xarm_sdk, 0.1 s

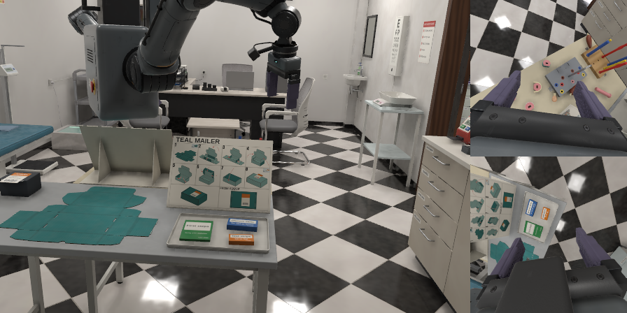R 374 -359 517, 12 19 -97, 2 -98 -19, 94. L 297 750 328, 69 8 -72, 29 -94 17, 94. Base. Camera -249 -1339 681, 43 86 -28, 90 -43 4
right.set_servo_cartesian([374.3, -358.7, 516.6, -168.9, -7.2, -0.2])
right.set_gripper_position(850)
left.set_servo_cartesian([296.7, 749.6, 328.4, 166.4, -42.3, 26.4])
left.set_gripper_position(850)
base.move(0.0, 0.0, 0.0)

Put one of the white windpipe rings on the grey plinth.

right.set_servo_cartesian([374.2, -358.7, 516.5, -169.0, -7.2, -0.3])
left.set_servo_cartesian([276.6, 782.4, 336.7, 172.4, -43.1, 28.3])
